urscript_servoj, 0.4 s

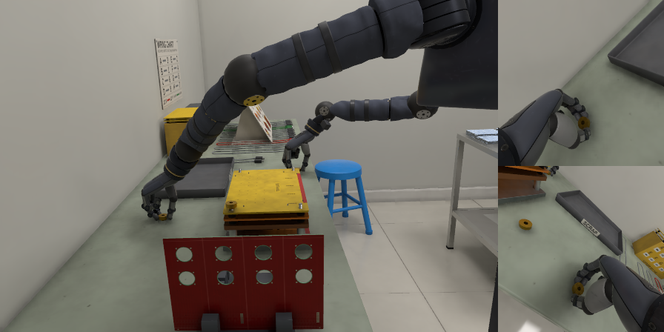R joints 33 25 -37 71 52 -53 -24, 609 -168 15, 0 0 -100, 76 66 0, 21, tips 15 27 124, 24 61 125, 6 64 125, -10 41 66, -21 39 60. L joints 71 34 -111 51 52 -36 78, 687 374 15, 1 0 -100, -89 -46 0, 18, tips 15 -27 124, 24 -60 126, 7 -61 125, -10 -40 65, -21 -39 59. Torso joints 764. Base. Camera -167 980 448, 63 -72 -29, -76 -65 -5
servoj([0.5741, 0.4320, -0.6392, 1.2370, 0.9002, -0.9301, -0.4169]) # right
rq_move(200) # right
set_thumb([0.015, 0.027, 0.124]) # right
set_index([0.024, 0.061, 0.125]) # right
set_middle([0.006, 0.064, 0.125]) # right
set_ring([-0.010, 0.041, 0.066]) # right
set_little([-0.021, 0.039, 0.060]) # right
servoj([1.2310, 0.5978, -1.9337, 0.8827, 0.9047, -0.6242, 1.3584]) # left
rq_move(207) # left
set_thumb([0.015, -0.027, 0.124]) # left
set_index([0.024, -0.060, 0.126]) # left
set_middle([0.007, -0.061, 0.125]) # left
set_ring([-0.010, -0.040, 0.065]) # left
set_little([-0.021, -0.039, 0.059]) # left
set_torso([0.764])
set_base([0.000, 0.000, 0.0000])

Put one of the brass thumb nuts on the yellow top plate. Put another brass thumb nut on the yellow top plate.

servoj([0.5747, 0.4302, -0.6396, 1.2321, 0.9010, -0.9284, -0.4196]) # right
rq_move(247) # right
set_thumb([0.016, 0.037, 0.122]) # right
set_index([0.023, 0.058, 0.124]) # right
set_middle([0.006, 0.059, 0.124]) # right
set_ring([-0.010, 0.041, 0.063]) # right
set_little([-0.020, 0.039, 0.057]) # right
servoj([1.2288, 0.5950, -1.9337, 0.8773, 0.9066, -0.6225, 1.3563]) # left
rq_move(249) # left
set_thumb([0.017, -0.046, 0.119]) # left
set_index([0.022, -0.051, 0.123]) # left
set_middle([0.006, -0.054, 0.122]) # left
set_ring([-0.010, -0.040, 0.061]) # left
set_little([-0.020, -0.040, 0.055]) # left
set_base([0.000, 0.000, -0.0005])
